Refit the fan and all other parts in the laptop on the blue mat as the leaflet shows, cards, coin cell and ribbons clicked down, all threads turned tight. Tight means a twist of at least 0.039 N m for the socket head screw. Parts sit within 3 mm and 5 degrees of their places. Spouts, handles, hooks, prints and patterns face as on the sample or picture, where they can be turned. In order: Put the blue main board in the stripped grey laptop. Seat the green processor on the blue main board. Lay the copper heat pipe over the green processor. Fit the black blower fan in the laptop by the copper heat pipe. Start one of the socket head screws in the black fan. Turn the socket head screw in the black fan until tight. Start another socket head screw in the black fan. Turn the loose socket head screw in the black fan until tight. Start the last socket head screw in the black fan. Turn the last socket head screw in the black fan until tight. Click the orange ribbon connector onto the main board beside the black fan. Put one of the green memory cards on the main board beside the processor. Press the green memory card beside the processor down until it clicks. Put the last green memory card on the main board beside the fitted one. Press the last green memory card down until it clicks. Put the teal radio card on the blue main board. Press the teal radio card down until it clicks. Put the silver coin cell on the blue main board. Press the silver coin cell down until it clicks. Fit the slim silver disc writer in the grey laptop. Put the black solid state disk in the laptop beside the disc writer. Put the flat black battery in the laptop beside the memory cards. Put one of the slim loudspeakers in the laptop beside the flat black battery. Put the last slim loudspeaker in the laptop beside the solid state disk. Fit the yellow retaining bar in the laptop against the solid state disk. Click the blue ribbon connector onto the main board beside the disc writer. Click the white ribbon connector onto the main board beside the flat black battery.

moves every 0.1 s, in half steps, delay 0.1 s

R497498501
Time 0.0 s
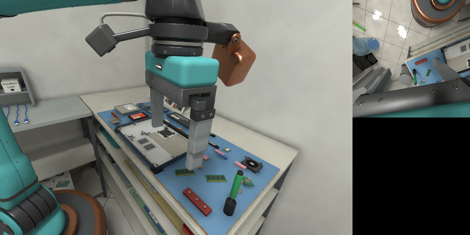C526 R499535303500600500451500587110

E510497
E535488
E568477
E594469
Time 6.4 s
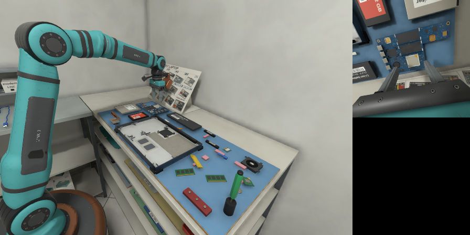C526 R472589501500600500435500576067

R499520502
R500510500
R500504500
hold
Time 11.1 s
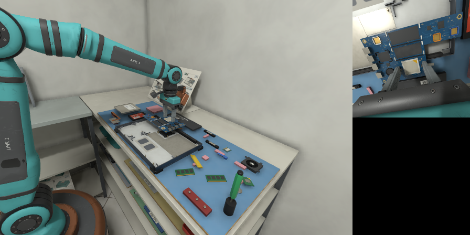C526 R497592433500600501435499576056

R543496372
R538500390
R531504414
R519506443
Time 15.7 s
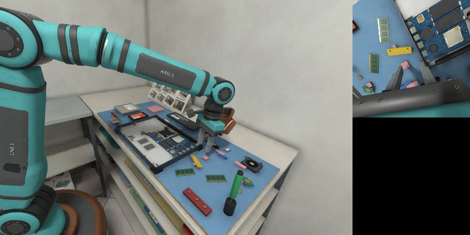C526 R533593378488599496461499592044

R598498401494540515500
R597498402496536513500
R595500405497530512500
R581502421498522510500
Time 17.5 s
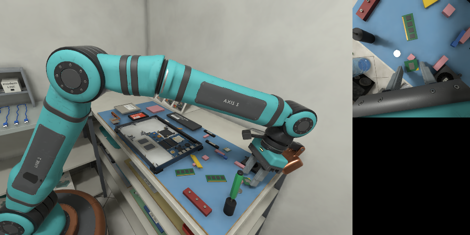C526 R565599348473596499495499600044

R498510502
R498504500
R498500500
R498498500500500500486
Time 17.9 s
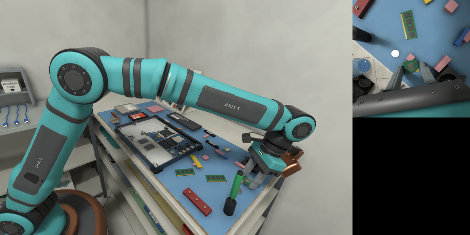C526 R565602348472596499495499600044

hold
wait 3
R496496502500500500495
hold
hold
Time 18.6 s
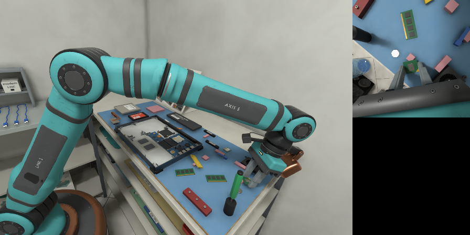C526 R565602348471596499495499600034

hold
R498490500
R498480500
R494464504500492498500
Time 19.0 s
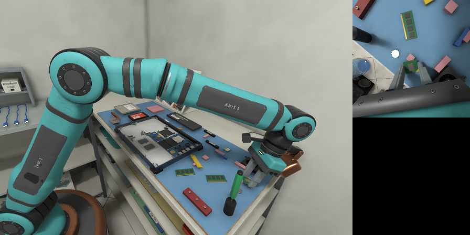C526 R565601348471596499495499600034

R485456511500480496500
R462454534500458494500
R438462556503438492500
R422474571504420491500
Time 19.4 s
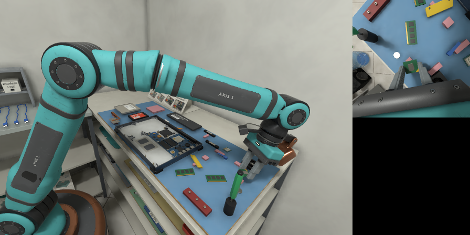C526 R561594351474596495477499597034

R419486574505412489500
R423496573507408490500
R428498570508408491500
R430498569509408492500
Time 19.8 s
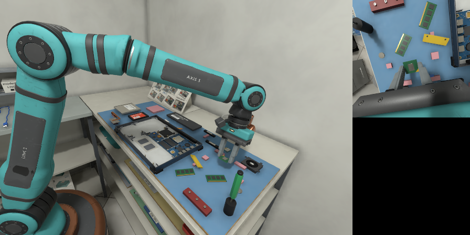C526 R546592365486598486428500569034

R432496569512408495500
R430496570514408496500
R430496572514406497500
R425498573514406499500
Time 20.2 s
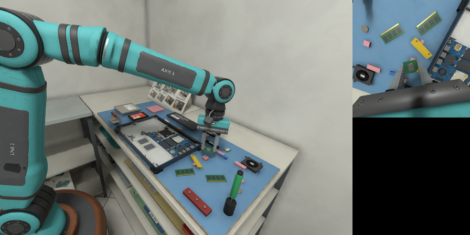C526 R534592378498599489401499516034

R420498579512408501500
R413498584512412503500
R410498586511418505500
R419502576509436505500
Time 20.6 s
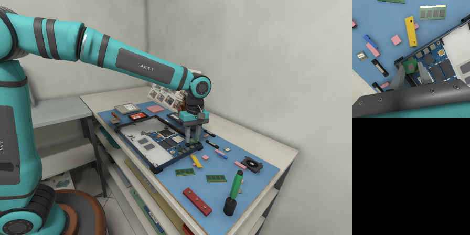C526 R519592393502600496410500457034

R434508562506458506500
R457512541503478502500
R474514523502492501500
R488510508
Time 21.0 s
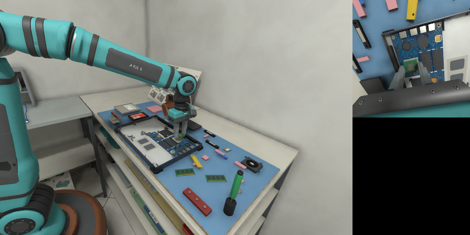C526 R507594404500600500424500435034

R495506503
hold
hold
hold
R498498499
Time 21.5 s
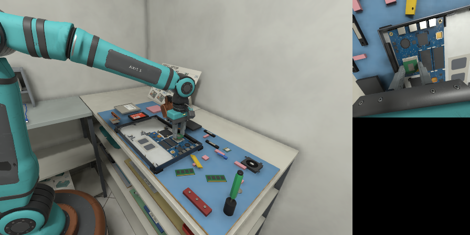C526 R507596405500600500424500435034

R498502499
R498506499
R497508500
R497508500500502500500
R497506500
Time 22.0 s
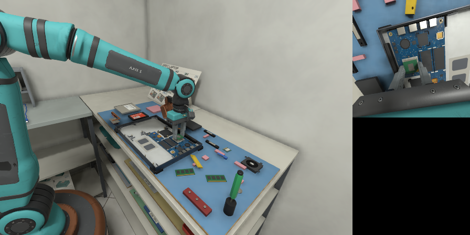C526 R507597405500600500424500436034

R498506499
R498506499
hold
hold
